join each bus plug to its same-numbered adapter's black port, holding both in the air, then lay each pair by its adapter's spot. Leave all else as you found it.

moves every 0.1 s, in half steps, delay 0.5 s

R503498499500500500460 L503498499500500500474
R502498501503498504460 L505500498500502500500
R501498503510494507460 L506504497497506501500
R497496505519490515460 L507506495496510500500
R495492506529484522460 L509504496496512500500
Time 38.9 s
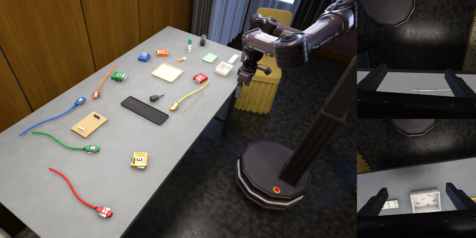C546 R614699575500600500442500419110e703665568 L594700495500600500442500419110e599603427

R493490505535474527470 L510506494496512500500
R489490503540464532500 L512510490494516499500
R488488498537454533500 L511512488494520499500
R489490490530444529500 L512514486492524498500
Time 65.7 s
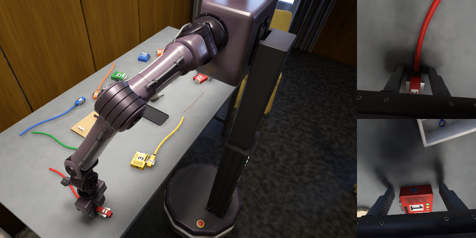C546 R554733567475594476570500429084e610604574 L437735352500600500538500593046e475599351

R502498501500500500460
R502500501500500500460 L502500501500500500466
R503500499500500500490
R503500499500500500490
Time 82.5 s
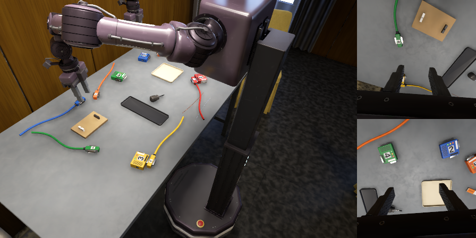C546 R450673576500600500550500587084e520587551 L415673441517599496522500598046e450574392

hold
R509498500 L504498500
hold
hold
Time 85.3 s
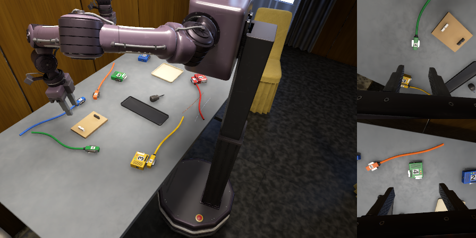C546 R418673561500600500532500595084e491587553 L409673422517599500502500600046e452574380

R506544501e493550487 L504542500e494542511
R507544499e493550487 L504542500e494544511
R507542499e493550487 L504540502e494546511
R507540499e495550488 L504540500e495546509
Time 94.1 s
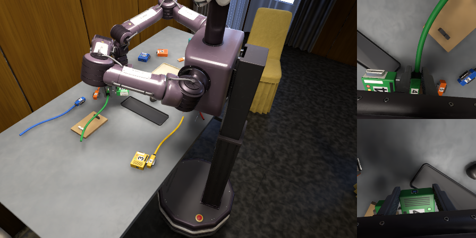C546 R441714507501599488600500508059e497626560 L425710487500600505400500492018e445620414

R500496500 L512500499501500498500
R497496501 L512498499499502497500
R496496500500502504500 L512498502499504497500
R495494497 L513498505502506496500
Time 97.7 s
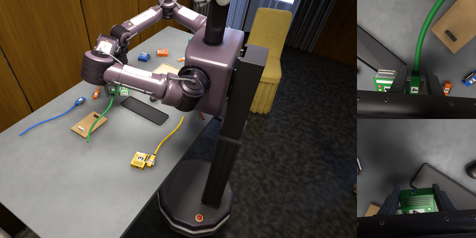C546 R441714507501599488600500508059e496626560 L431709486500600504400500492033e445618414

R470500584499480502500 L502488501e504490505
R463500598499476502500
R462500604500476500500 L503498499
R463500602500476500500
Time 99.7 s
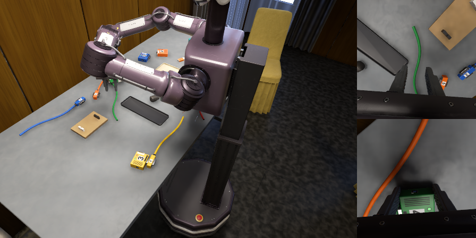C546 R419733561499600501587501550059e491637553 L431700486500600504400500492033e448610413

hold
hold
hold
hold
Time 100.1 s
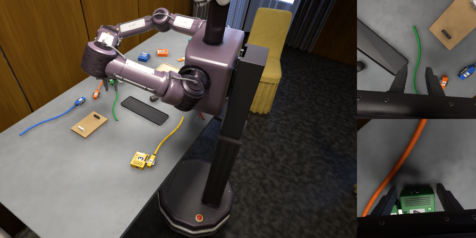C546 R419734561499600501587500550076e491639553 L431700486500600504400500492033e448610413

hold
hold
hold
R505492498 L493502492500502500513
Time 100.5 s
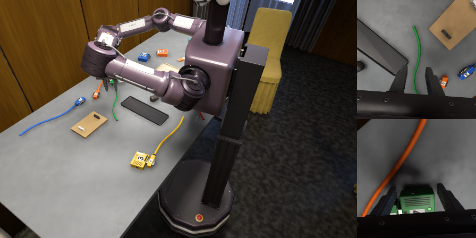C546 R419735561499600500587500550076e491639553 L431700486500600504400500492033e448610413

R505486498 L480506483500504500500
R505478498 L461512466500508500500
R505472498500502500508 L444518455500512500500
R504464500 L430524443499514502500
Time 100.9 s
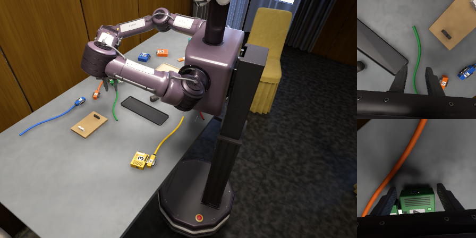C546 R419735561499600500587500550076e491639553 L431700486500600504400500492033e448610413

R506460501500504500500 L421526436499516502500
R507458504500508500500 L415526433497518501500e497512496
R511460506501514498500 L417526434497518501500e496512507
R515468515500526500500 L416526436499518502500e492524507
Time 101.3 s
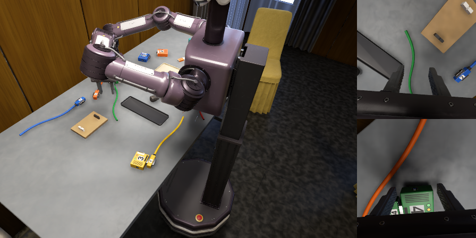C546 R419731561499600500587501550076e491637554 L424702481500600504400500497046e447611411

R518478521498536499500 L415528433499518502500e487536511
R520488522498542499500 L416526436497516501500e487544520
R520494522500542500500 L418526437497516501500e487550529
R520498522500538500500 L429524442499516502500
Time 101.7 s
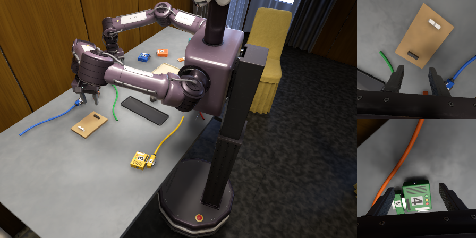C546 R420723562499600501589500546084e493633555 L406708467500600502400500509046e447614407

R519500519500534500500 L442520452499514502500
R515500515500528500500 L458512464499510502500e496542547
R511500510498520499500 L474506480499506502500
R509500505 L491502491
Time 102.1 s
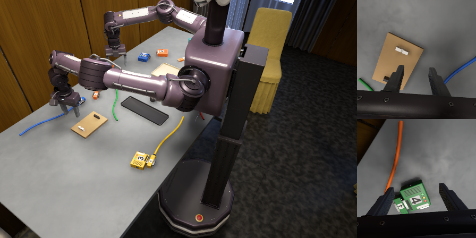C546 R422719566499600500598500519084e495631559 L387715453501600501402500522046e445620408

R507500499500502500500 L500500496499500502500
hold
hold
hold
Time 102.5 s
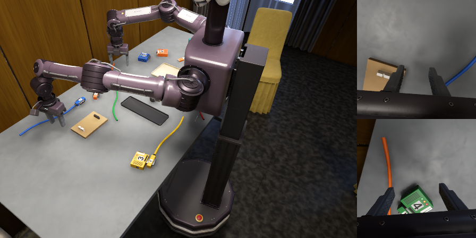C546 R425719570500600500600500496084e498632563 L374719444501600501405500531046e443628415

hold
L507500499
L510500498
hold
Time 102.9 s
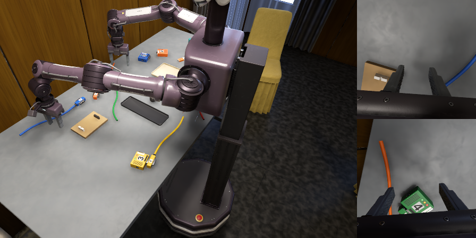C546 R425719571500600500600500493084e498632564 L373719443500600500405500532046e443630416

hold
hold
B500500499
B501496489
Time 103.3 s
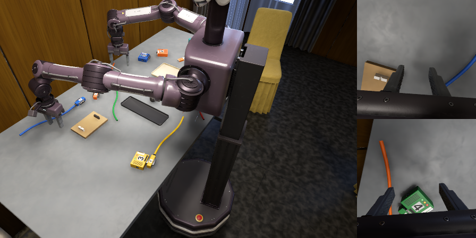C546 R425719571500600500600500493084e498632563 L373719443500600500405500532046e443630416

B502489472
R506500505 B503482455
B504477446
B504477446
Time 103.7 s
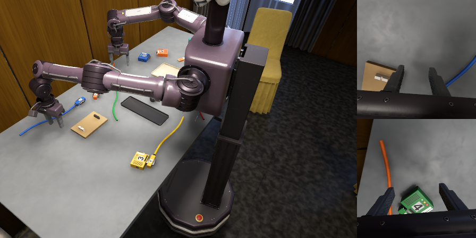C546 R425719571500600500600500493084e498632564 L374719443500600500405500532046e443629415

R505498498500500500500 B503482456
B502489472
hold
hold
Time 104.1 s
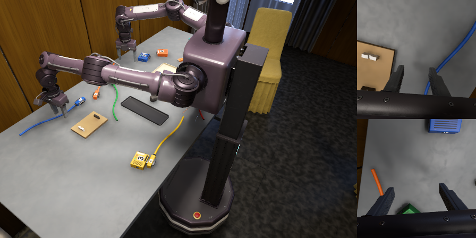C546 R438719588500600500599500483084e507632572 L374720466500600501409500541046e441629428

hold
hold
hold
hold
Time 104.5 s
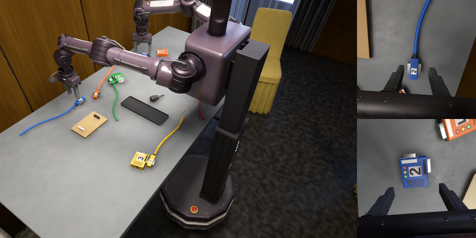C546 R456719609500600499596500472084e525632585 L378719495500600500414500551046e439629452

hold
hold
hold
R502506496 L505506496
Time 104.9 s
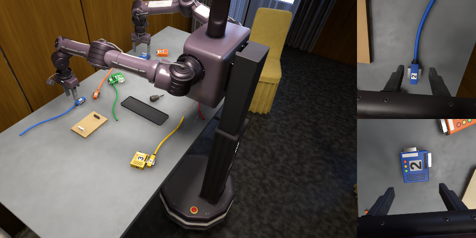C546 R454719606500600500596500472084e524632584 L377720492500600500414500551046e439629451

R504516497 L506516497
R504528497 L507528495
R501536498 L506538492e502538513
R502544496500498500500 L505544494503498499500e502546513
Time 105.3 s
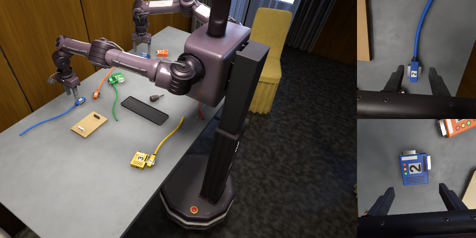C546 R455719607500600500596500472084e524632585 L377719493500600500414500551046e439629452

R502544496 L505546494
R502536496 L505536494
R504524497 L506526497
R505514498 L505514498
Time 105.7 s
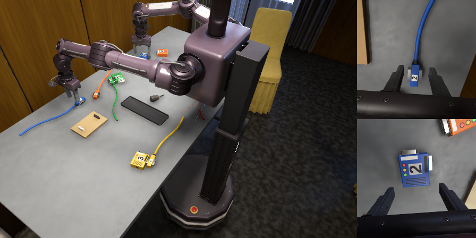C546 R455724607500600500596500472084e524634584 L378724492500600500414500551046e439631451

R505506498 L505508498
R505502498
R505500496
R505500496500500500460 L506498497500500500460
